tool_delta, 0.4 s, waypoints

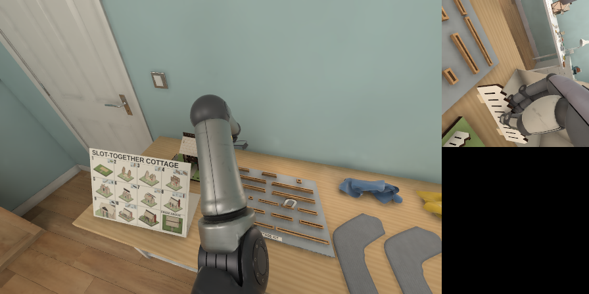R -17 516 444, -29 95 8, -27 0 -96, 0, tips 13 34 105, 20 46 105, 6 45 105, -9 36 47. Base. Head -75 40. Camera 640, 0 64 76, 100 0 0

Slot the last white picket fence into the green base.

R446489528499498497500t502515494i498494497m499491495r500500500 B500500500 E501500
